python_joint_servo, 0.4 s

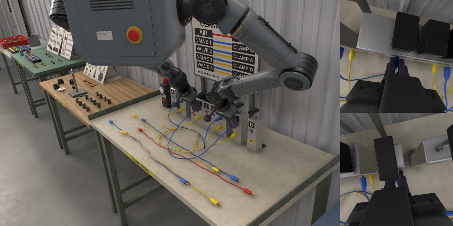R joints 13 51 -68 113 -9 -76 114, 345 -256 112, 40 -27 -88, -55 -83 0, 13. L joints 54 15 -99 80 -28 -40 95, 481 -52 112, 42 -28 -86, -56 -83 0, 13. Torso joints 678. Base. Camera -851 -445 774, 83 34 -44, 33 -94 -9
right.servo_j([0.233, 0.890, -1.184, 1.973, -0.156, -1.333, 1.990])
right.gripper.move(0.013)
left.servo_j([0.938, 0.258, -1.727, 1.395, -0.492, -0.694, 1.665])
left.gripper.move(0.013)
torso.move(0.678)
base.move(0.000, 0.000, 0.000)

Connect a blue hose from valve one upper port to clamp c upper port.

right.servo_j([0.241, 0.893, -1.191, 1.972, -0.147, -1.336, 1.992])
right.gripper.move(0.025)
left.servo_j([0.940, 0.257, -1.729, 1.393, -0.482, -0.695, 1.660])
left.gripper.move(0.027)
